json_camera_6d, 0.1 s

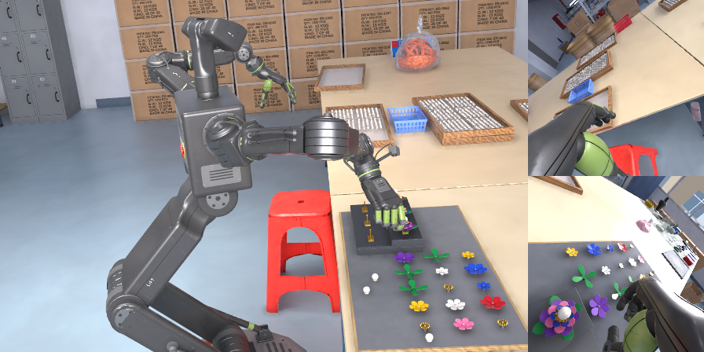R 322 135 1617, 8 93 36, 46 28 -84, 14, tips 17 27 106, 17 67 108, 6 43 74, -10 40 66, -21 39 59. L 51 -264 2284, 9 93 35, -97 16 -17, 96, tips 15 12 123, 21 -106 124, 4 -106 125, -13 -107 122, -28 -104 102. Base. Camera 815, -9 -93 -35
{"right": {"position": [0.322, 0.135, 1.617], "rotation": [0.884, -0.236, 0.403, 0.459, 0.285, -0.841], "gripper": 0.014, "thumb": [0.017, 0.027, 0.106], "index": [0.017, 0.067, 0.108], "middle": [0.006, 0.043, 0.074], "ring": [-0.010, 0.040, 0.066], "little": [-0.021, 0.039, 0.059]}, "left": {"position": [0.051, -0.264, 2.284], "rotation": [0.208, 0.325, -0.923, -0.974, 0.156, -0.165], "gripper": 0.096, "thumb": [0.015, 0.012, 0.123], "index": [0.021, -0.106, 0.124], "middle": [0.004, -0.106, 0.125], "ring": [-0.013, -0.107, 0.122], "little": [-0.028, -0.104, 0.102]}, "base": [0.000, 0.000, 0.000]}

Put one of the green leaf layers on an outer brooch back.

{"right": {"position": [0.329, 0.172, 1.579], "rotation": [0.832, -0.263, 0.489, 0.548, 0.253, -0.797], "gripper": 0.014, "thumb": [0.017, 0.026, 0.107], "index": [0.017, 0.067, 0.108], "middle": [0.006, 0.043, 0.075], "ring": [-0.010, 0.040, 0.065], "little": [-0.021, 0.039, 0.059]}, "left": {"position": [0.050, -0.264, 2.284], "rotation": [0.209, 0.327, -0.922, -0.974, 0.155, -0.165], "gripper": 0.096, "thumb": [0.015, 0.012, 0.123], "index": [0.021, -0.106, 0.124], "middle": [0.004, -0.106, 0.125], "ring": [-0.013, -0.107, 0.122], "little": [-0.028, -0.104, 0.102]}, "base": [0.000, 0.000, 0.000]}
